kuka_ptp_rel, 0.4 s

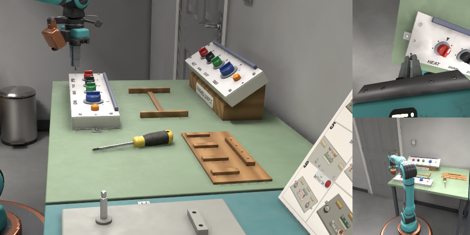R joints -64 -15 118 0 78 -165, 254 387 79, 0 0 -100, 75 -66 0, 7. Base. Camera 774 -1249 448, -10 95 -31, 99 11 4

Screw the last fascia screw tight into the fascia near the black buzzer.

PTP_REL {A1 0.21, A2 0.07, A3 1.17, A4 0.54, A5 -1.31, A6 -0.32}
GRIP(0.0)
